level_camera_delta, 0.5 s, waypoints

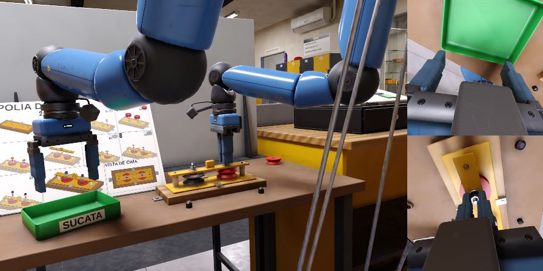R 54 162 816, 1 100 1, 32 0 -95, 12. L -278 143 585, 0 100 0, 68 0 73, 94. Base. Camera 245, -1 12 99, 100 5 0

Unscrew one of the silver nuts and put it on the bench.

R500500499499368500488 L500500500 B500500500
